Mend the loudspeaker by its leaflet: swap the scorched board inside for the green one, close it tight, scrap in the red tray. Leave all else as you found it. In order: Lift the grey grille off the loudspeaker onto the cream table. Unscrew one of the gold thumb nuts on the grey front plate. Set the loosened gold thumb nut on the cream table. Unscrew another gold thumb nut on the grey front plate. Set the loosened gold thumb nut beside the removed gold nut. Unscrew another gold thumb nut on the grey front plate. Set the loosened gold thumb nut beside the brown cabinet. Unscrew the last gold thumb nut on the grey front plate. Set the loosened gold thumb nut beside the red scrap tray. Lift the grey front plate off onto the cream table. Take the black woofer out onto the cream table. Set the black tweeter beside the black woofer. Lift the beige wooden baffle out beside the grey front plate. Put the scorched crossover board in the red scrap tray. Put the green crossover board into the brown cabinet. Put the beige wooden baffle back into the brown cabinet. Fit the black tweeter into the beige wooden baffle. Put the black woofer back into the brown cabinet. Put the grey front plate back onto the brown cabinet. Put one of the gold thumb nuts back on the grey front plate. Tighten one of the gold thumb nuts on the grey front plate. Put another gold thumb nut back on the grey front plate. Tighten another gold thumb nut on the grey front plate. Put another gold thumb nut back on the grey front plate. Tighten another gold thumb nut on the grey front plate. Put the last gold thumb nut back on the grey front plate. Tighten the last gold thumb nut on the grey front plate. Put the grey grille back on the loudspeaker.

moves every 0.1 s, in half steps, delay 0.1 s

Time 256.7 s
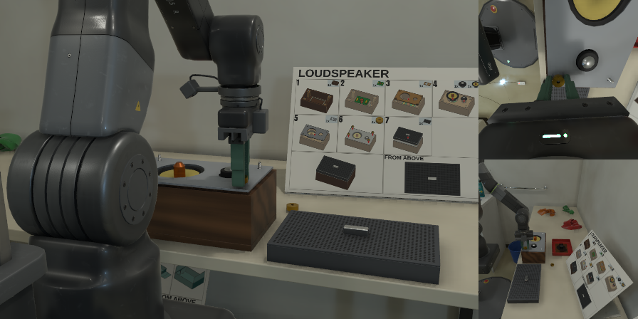C515 R499570464500600500551500586024e467441413

R501500496500614500500
R501500496500614500500
R501500496500612500500
R501500496500612500500
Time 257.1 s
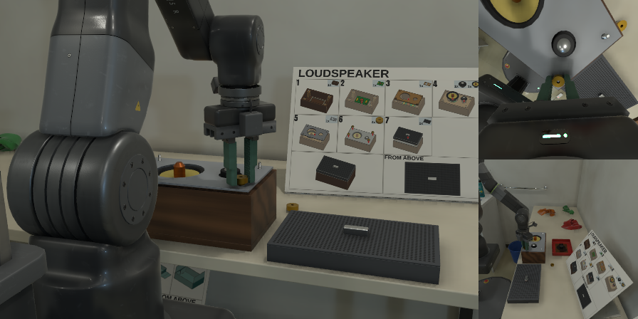C515 R499570464500600500598500521024e467441413

R501500496498612499500
R501500496498612499500
R501500496500612500500
R501500496500612500500
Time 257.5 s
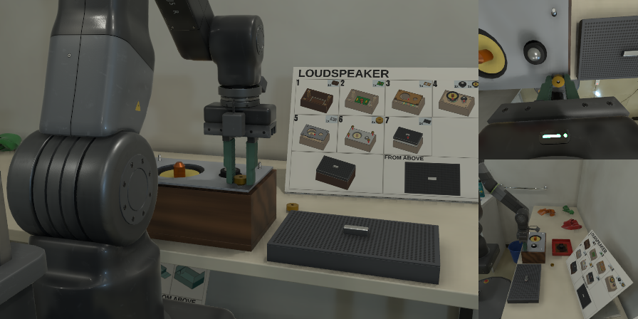C515 R499570464500600500582500442024e467441413

R501500496500612500500
R501500498500612500500
R501500498500612500500
R501500498500612500500
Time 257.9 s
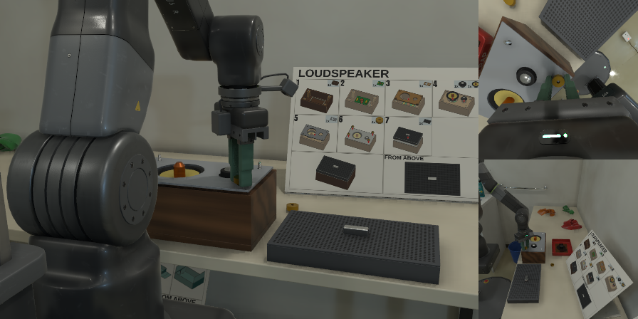C515 R499570464500600500513500401024e467441413

R501500498500612500500
R501500498500612500500
R501500498500610500500
R501500498500610500500
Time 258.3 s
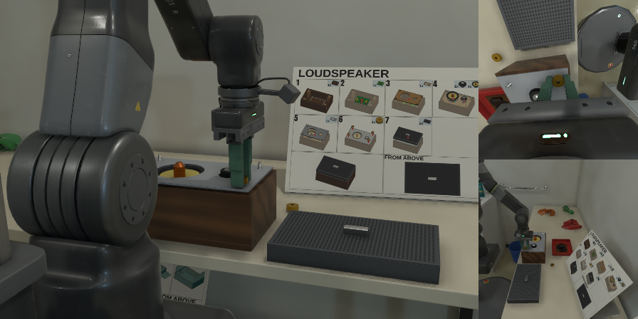C515 R499570464500600500444500417024e467441413

R501500498500610500500
R501500498500612500500
R501500498500604500514
R501500498500566500510
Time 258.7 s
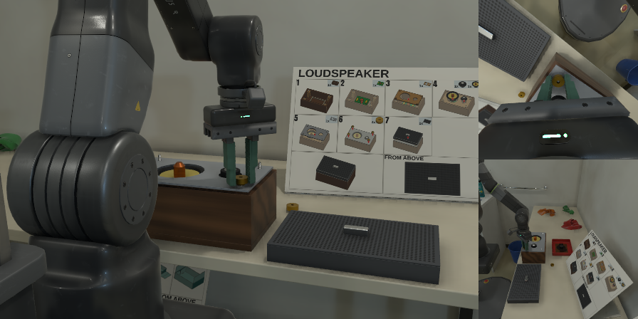C515 R499570464500600500401500484024e467441413

hold
hold
hold
hold
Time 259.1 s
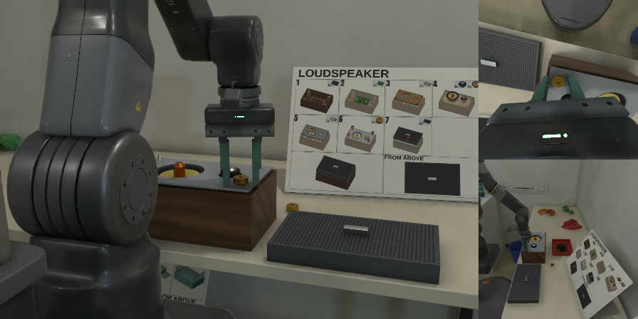C515 R499570464500600500400500503034e467441413

R500498500500492500500
R500498500500454500500
R501500498500414500500
R499500497500394500500
